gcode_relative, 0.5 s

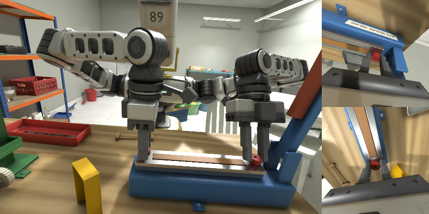R 451 -9 97, 0 1 -100, 100 -2 0, 26. L 447 236 100, 42 3 -90, -8 100 -1, 25. Base. Camera 742 23 295, -95 -1 -32, -3 100 7

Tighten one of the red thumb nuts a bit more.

T1 G91 G1 X-0.5 Y-0.5 Z-0.8 A-0.3 B-0.5 C41.9 S44.0
T2 G91 G1 X1.6 Y-1.5 Z-0.6 A0.2 B0.3 C42.5 S36.2
